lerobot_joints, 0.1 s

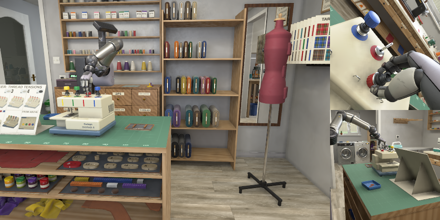R joints 135 18 -86 108 76 -29 -38, 171 -626 231, 0 0 -100, -8 -100 0, 23, tips 13 21 105, 20 57 105, 6 57 105, -8 34 54. Torso joints 792. Base. Camera 722 -1871 388, -7 98 -21, 100 8 0
{"j1.pos": 134.9, "j2.pos": 17.8, "j3.pos": -85.8, "j4.pos": 107.7, "j5.pos": 75.7, "j6.pos": -29.3, "j7.pos": -37.6, "grip.pos": 29, "thumb_x.pos": 12.7, "thumb_y.pos": 21.2, "thumb_z.pos": 104.5, "index_x.pos": 19.9, "index_y.pos": 57.4, "index_z.pos": 105.2, "middle_x.pos": 5.5, "middle_y.pos": 56.7, "middle_z.pos": 105.4, "ring_x.pos": -8.5, "ring_y.pos": 33.8, "ring_z.pos": 54.3, "t1.pos": 792.3, "forward.pos": 0.0, "left.pos": 0.0, "turn_left.pos": 0.0}

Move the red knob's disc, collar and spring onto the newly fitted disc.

{"j1.pos": 134.7, "j2.pos": 17.5, "j3.pos": -86.2, "j4.pos": 107.5, "j5.pos": 75.2, "j6.pos": -29.9, "j7.pos": -37.0, "grip.pos": 10, "thumb_x.pos": 12.6, "thumb_y.pos": 24.9, "thumb_z.pos": 103.6, "index_x.pos": 19.9, "index_y.pos": 54.6, "index_z.pos": 105.2, "middle_x.pos": 5.5, "middle_y.pos": 54.0, "middle_z.pos": 104.4, "ring_x.pos": -8.5, "ring_y.pos": 33.8, "ring_z.pos": 53.0, "t1.pos": 792.3, "forward.pos": -0.1, "left.pos": 0.0, "turn_left.pos": 0.0}
